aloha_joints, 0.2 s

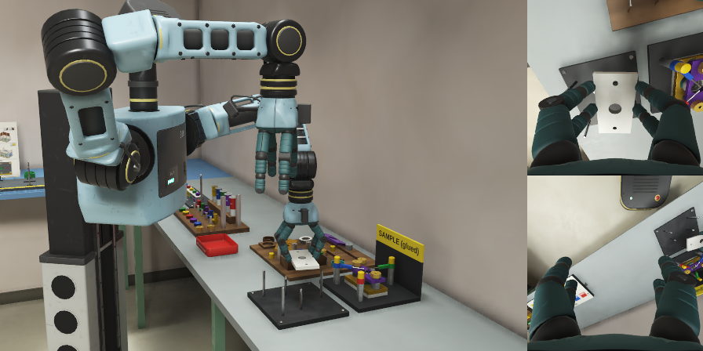R joints -10 132 31 109 -45 90 125, 389 -271 381, 0 0 -100, 0 100 0, 112, tips 19 -66 131, 19 66 131, -19 66 131, -19 -66 131. L joints 109 36 -120 117 -86 67 97, 396 112 113, 1 1 -100, 94 33 2, 51, tips 19 34 131, 19 -33 131, -19 -33 131, -19 34 131. Torso joints 663. Base. Camera 509 -1156 566, -16 97 -20, 99 16 1
[1.896, 0.620, -2.098, 2.050, -1.497, 1.169, 1.685, 0.45, 0.019, 0.034, 0.131, 0.019, -0.033, 0.131, -0.019, -0.033, 0.131, -0.019, 0.034, 0.131, -0.167, 2.310, 0.548, 1.904, -0.787, 1.579, 2.181, 1.00, 0.019, -0.066, 0.131, 0.019, 0.066, 0.131, -0.019, 0.066, 0.131, -0.019, -0.066, 0.131, 0.663, 0.000, 0.000, 0.000]

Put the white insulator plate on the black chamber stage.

[1.846, 0.482, -2.075, 2.032, -1.514, 1.135, 2.017, 0.32, 0.019, 0.024, 0.129, 0.019, -0.017, 0.128, -0.019, -0.017, 0.128, -0.019, 0.016, 0.127, -0.167, 2.310, 0.549, 1.904, -0.787, 1.579, 2.181, 1.00, 0.019, -0.066, 0.131, 0.019, 0.066, 0.131, -0.019, 0.066, 0.131, -0.019, -0.066, 0.131, 0.663, 0.000, 0.000, 0.000]
